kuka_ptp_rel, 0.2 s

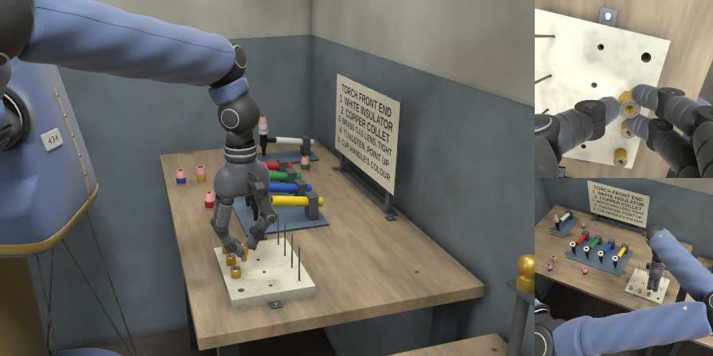R joints 133 48 -129 123 -71 20 -47, 633 -304 104, 0 0 -100, -90 -44 0, 7, tips 0 -15 176, 15 17 178, -15 12 178. Torso joints 538. Base. Camera 731 -1221 611, -5 93 -37, 100 4 -2

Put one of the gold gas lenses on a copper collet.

PTP_REL {A1 0.29, A2 -2.60, A3 0.70, A4 0.00, A5 1.21, A6 1.83, A7 -11.73}
GRIP(0.0)
SET_thumb({thumb_x 0.0, thumb_y -0.5, thumb_z 0.5})
SET_index({index_x 0.0, index_y -1.0, index_z 0.0})
SET_middle({middle_x 0.0, middle_y 0.9, middle_z 0.0})
